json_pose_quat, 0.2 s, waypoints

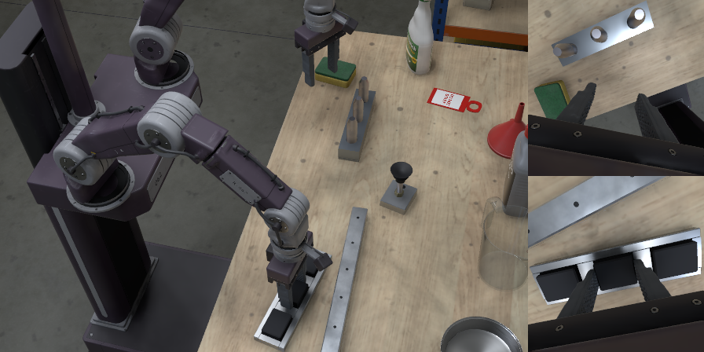R 504 -276 30, 0 0 -100, -18 -98 0, 53. L 445 226 166, 0 0 -100, -58 -81 0, 59. Camera 759 -1033 1321, -23 61 -76, 96 28 -7
{"right": {"position": [0.504, -0.276, 0.030], "rotation": [0.000, 0.996, -0.089, 0.002], "gripper": 0.053}, "left": {"position": [0.445, 0.226, 0.166], "rotation": [0.001, -0.952, 0.305, 0.001], "gripper": 0.059}}

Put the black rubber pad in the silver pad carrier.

{"right": {"position": [0.503, -0.276, 0.027], "rotation": [0.001, 0.996, -0.088, 0.000], "gripper": 0.048}}
